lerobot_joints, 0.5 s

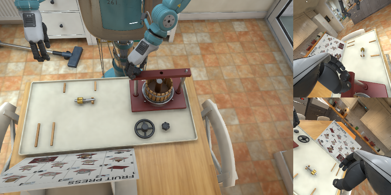R joints 103 69 -75 131 75 -88 61, 422 -270 289, 0 0 -100, 100 0 0, 39, tips 15 20 124, 22 74 126, 4 73 125. L joints 143 12 -146 112 109 -9 33, 460 38 210, 0 0 -100, -67 74 0, 39, tips 15 -20 124, 21 -73 125, 4 -74 125. Torso joints 378. Base. Camera 932 -12 860, -47 10 -88, 10 99 6
{"right_j1.pos": 102.6, "right_j2.pos": 69.1, "right_j3.pos": -74.9, "right_j4.pos": 130.9, "right_j5.pos": 74.6, "right_j6.pos": -87.7, "right_j7.pos": 60.9, "right_grip.pos": 40, "right_thumb_x.pos": 15.3, "right_thumb_y.pos": 20.0, "right_thumb_z.pos": 124.0, "right_index_x.pos": 21.5, "right_index_y.pos": 74.0, "right_index_z.pos": 125.6, "right_middle_x.pos": 4.4, "right_middle_y.pos": 73.5, "right_middle_z.pos": 125.2, "left_j1.pos": 143.1, "left_j2.pos": 12.2, "left_j3.pos": -146.3, "left_j4.pos": 112.1, "left_j5.pos": 108.5, "left_j6.pos": -9.4, "left_j7.pos": 32.6, "left_grip.pos": 40, "left_thumb_x.pos": 15.0, "left_thumb_y.pos": -19.8, "left_thumb_z.pos": 123.9, "left_index_x.pos": 21.5, "left_index_y.pos": -73.5, "left_index_z.pos": 125.3, "left_middle_x.pos": 3.8, "left_middle_y.pos": -73.6, "left_middle_z.pos": 125.2, "t1.pos": 377.9, "forward.pos": 0.0, "left.pos": 0.0, "turn_left.pos": 0.0}

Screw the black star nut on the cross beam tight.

{"right_j1.pos": 102.7, "right_j2.pos": 69.1, "right_j3.pos": -74.9, "right_j4.pos": 130.8, "right_j5.pos": 74.7, "right_j6.pos": -87.7, "right_j7.pos": 60.9, "right_grip.pos": 41, "right_thumb_x.pos": 15.3, "right_thumb_y.pos": 19.5, "right_thumb_z.pos": 124.0, "right_index_x.pos": 21.5, "right_index_y.pos": 74.2, "right_index_z.pos": 125.6, "right_middle_x.pos": 4.5, "right_middle_y.pos": 73.4, "right_middle_z.pos": 125.2, "left_j1.pos": 142.0, "left_j2.pos": 12.2, "left_j3.pos": -139.4, "left_j4.pos": 116.1, "left_j5.pos": 74.1, "left_j6.pos": -27.5, "left_j7.pos": 86.0, "left_grip.pos": 40, "left_thumb_x.pos": 14.3, "left_thumb_y.pos": -19.1, "left_thumb_z.pos": 123.9, "left_index_x.pos": 21.5, "left_index_y.pos": -73.6, "left_index_z.pos": 125.3, "left_middle_x.pos": 3.9, "left_middle_y.pos": -73.1, "left_middle_z.pos": 125.2, "t1.pos": 377.2, "forward.pos": 0.0, "left.pos": 0.0, "turn_left.pos": 0.0}
